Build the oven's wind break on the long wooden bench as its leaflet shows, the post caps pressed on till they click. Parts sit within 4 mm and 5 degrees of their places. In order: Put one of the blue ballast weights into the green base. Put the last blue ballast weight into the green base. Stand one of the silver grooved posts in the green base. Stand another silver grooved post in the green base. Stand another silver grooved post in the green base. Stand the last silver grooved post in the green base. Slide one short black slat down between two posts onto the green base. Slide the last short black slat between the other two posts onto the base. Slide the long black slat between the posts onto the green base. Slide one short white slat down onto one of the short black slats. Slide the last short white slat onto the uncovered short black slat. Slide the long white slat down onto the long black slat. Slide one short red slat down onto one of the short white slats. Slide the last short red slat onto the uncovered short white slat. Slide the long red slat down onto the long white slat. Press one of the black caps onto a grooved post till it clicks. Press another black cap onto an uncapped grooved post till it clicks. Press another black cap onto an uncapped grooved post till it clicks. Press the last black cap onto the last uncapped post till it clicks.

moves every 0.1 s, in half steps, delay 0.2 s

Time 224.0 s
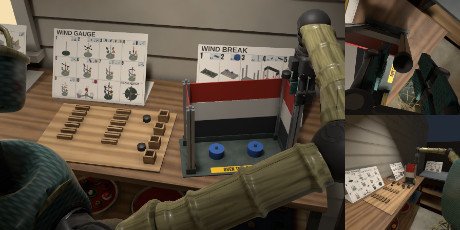C537 R591680512500600500505500400047e572631393

R426462540
R406486550
R403500553
R403504550
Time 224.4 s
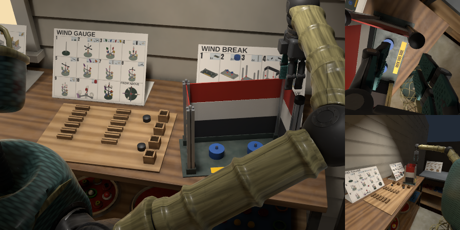C537 R578671519500600499505499400050e568625400

R403506550
R402506551
R403506553
R405504552
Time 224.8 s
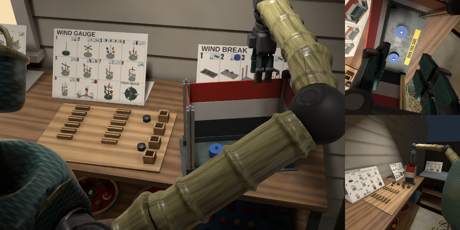C537 R554672532500600499505499400050e563620410

R403504550e466476554
R403504550e463476556
R402504551
R403506553
